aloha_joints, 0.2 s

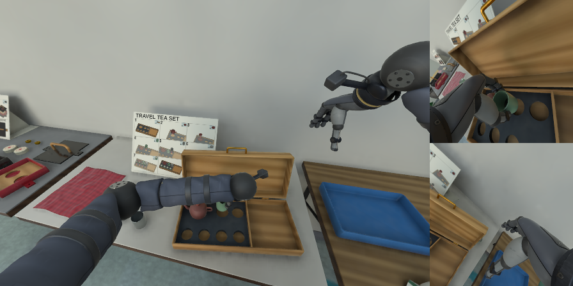R joints 83 55 -47 107 -112 101 -139, 541 -286 388, 0 0 -100, 100 0 0, 96, tips 15 -12 123, 21 106 124, 4 106 125, -13 107 122, -28 104 102. L joints 66 8 -84 96 33 -112 112, 511 -6 102, 0 1 -100, -82 -58 0, 41, tips 14 -17 124, 23 -74 125, 6 -74 125, -10 -43 56, -22 -41 51. Torso joints 709. Base. Camera 138 2 637, 81 4 -59, 5 -100 0
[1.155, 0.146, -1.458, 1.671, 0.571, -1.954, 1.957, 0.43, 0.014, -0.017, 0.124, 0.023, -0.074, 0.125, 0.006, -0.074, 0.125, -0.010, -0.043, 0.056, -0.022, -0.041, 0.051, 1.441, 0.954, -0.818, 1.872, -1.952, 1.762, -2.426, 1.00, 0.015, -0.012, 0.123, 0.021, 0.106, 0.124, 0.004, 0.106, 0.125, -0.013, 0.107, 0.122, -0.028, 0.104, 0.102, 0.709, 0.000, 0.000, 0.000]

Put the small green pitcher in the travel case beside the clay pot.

[1.162, 0.138, -1.530, 1.632, 0.590, -1.894, 2.016, 0.28, 0.015, -0.032, 0.122, 0.023, -0.067, 0.124, 0.006, -0.068, 0.124, -0.010, -0.042, 0.056, -0.021, -0.041, 0.051, 1.443, 0.954, -0.816, 1.871, -1.950, 1.763, -2.427, 1.00, 0.015, -0.012, 0.123, 0.021, 0.106, 0.124, 0.004, 0.106, 0.125, -0.013, 0.107, 0.122, -0.028, 0.104, 0.102, 0.709, 0.000, 0.000, 0.000]
